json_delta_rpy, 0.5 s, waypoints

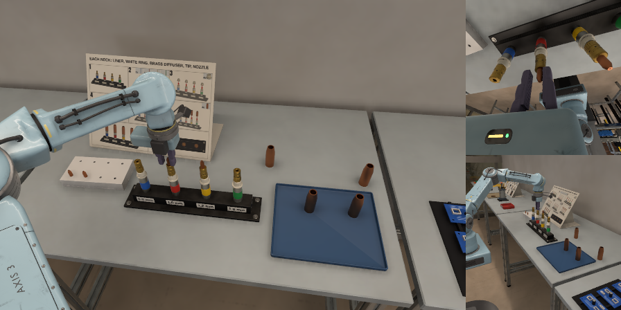R 585 27 168, -1 0 -100, -14 -99 0, 18. Base. Camera 48 -173 717, 71 6 -70, 6 -100 -3

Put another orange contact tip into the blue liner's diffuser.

{"arm": {"position": {"x": 1.6, "y": 6.0, "z": 20.7}, "rotation": {"roll": -0.1, "pitch": 0.0, "yaw": 1.5}, "grip": 0.23}}
